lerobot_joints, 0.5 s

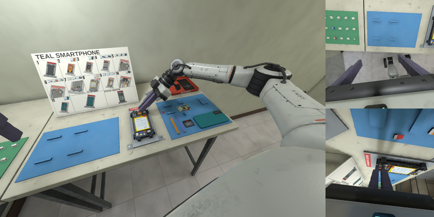R joints 86 51 -90 85 -55 58 -58, 552 -141 42, 13 70 -70, -98 18 0, 7. L joints -34 136 55 100 127 -92 44, 418 249 208, 0 0 -100, 0 -100 0, 128. Torso joints 291. Head -28 42. Camera 143 -40 407, 65 -35 -67, -48 -88 0
{"right_j1.pos": 86.4, "right_j2.pos": 51.2, "right_j3.pos": -90.5, "right_j4.pos": 84.7, "right_j5.pos": -54.6, "right_j6.pos": 57.8, "right_j7.pos": -58.3, "right_grip.pos": 6, "left_j1.pos": -34.3, "left_j2.pos": 136.0, "left_j3.pos": 54.5, "left_j4.pos": 99.6, "left_j5.pos": 127.5, "left_j6.pos": -92.2, "left_j7.pos": 44.0, "left_grip.pos": 100, "t1.pos": 291.5, "pan.pos": -28.5, "tilt.pos": 42.0}

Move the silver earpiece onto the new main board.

{"right_j1.pos": 86.7, "right_j2.pos": 51.2, "right_j3.pos": -90.5, "right_j4.pos": 84.8, "right_j5.pos": -54.7, "right_j6.pos": 57.9, "right_j7.pos": -58.0, "right_grip.pos": 14, "left_j1.pos": -34.3, "left_j2.pos": 135.9, "left_j3.pos": 54.5, "left_j4.pos": 99.6, "left_j5.pos": 127.5, "left_j6.pos": -92.2, "left_j7.pos": 44.0, "left_grip.pos": 100, "t1.pos": 291.4, "pan.pos": -28.4, "tilt.pos": 42.0}
